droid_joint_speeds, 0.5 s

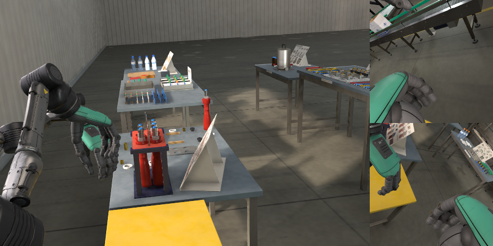R joints 98 70 -54 127 89 -94 43, 395 -205 492, 1 -1 -100, 97 24 0, 38, tips 15 20 125, 21 73 126, 4 73 126, -12 74 122, -28 76 109. L joints 77 27 -57 103 81 -80 -3, 447 -35 373, 0 0 -100, -30 95 0, 38, tips 15 -20 124, 21 -73 125, 4 -73 125, -13 -74 122, -28 -76 110. Torso joints 288. Base. Camera 140 -1024 799, 51 82 -28, 84 -54 -5

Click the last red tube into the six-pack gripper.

[0.01, -0.03, -0.01, 0.00, -0.01, -0.02, 0.02, 0.60, 0.000, 0.000, 0.000, 0.000, 0.000, 0.000, 0.000, 0.000, 0.000, 0.000, 0.000, 0.000, 0.000, 0.000, 0.000, -0.01, 0.02, 0.01, 0.01, 0.01, 0.00, -0.01, 0.60, 0.000, 0.000, 0.000, 0.000, 0.000, 0.000, 0.000, 0.000, 0.000, 0.000, 0.000, 0.000, 0.000, 0.000, 0.000, 0.000, 0.028, -0.210, 0.308]
